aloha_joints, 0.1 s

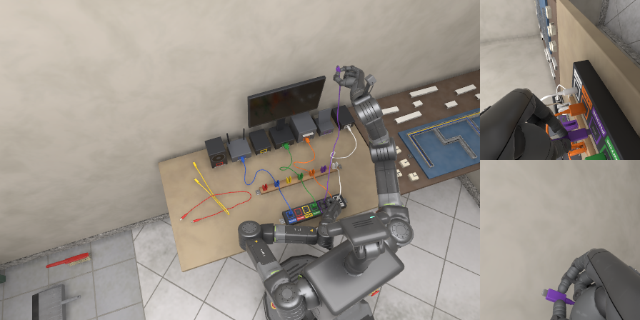R joints 97 35 -30 96 18 -102 117, 585 -327 590, 95 26 -19, 25 -96 -9, 3, tips 16 34 106, 18 58 108, 6 45 63, -10 43 56, -22 42 51. L joints 68 0 -102 123 -5 -79 13, 310 -184 80, 84 -13 -53, 11 99 -6, 0, tips 15 -40 125, 16 -56 126, 7 -45 63, -10 -43 56, -22 -42 51. Torso joints 249. Base. Camera 17 371 1461, 43 -21 -88, -50 -87 -4
[1.179, 0.002, -1.788, 2.149, -0.086, -1.371, 0.235, 0.00, 0.015, -0.040, 0.125, 0.016, -0.056, 0.126, 0.007, -0.045, 0.063, -0.010, -0.043, 0.056, -0.022, -0.042, 0.051, 1.700, 0.607, -0.517, 1.669, 0.312, -1.783, 2.047, 0.03, 0.016, 0.034, 0.106, 0.018, 0.058, 0.108, 0.006, 0.045, 0.063, -0.010, 0.043, 0.056, -0.022, 0.042, 0.051, 0.249, 0.000, 0.000, 0.000]

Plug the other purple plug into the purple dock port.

[1.181, 0.001, -1.786, 2.150, -0.081, -1.371, 0.235, 0.00, 0.017, -0.058, 0.118, 0.019, -0.039, 0.119, 0.007, -0.045, 0.063, -0.011, -0.042, 0.056, -0.021, -0.041, 0.052, 1.702, 0.607, -0.518, 1.666, 0.314, -1.784, 2.045, 0.00, 0.017, 0.042, 0.103, 0.020, 0.048, 0.101, 0.006, 0.045, 0.063, -0.010, 0.044, 0.056, -0.021, 0.041, 0.051, 0.249, 0.000, 0.000, 0.000]
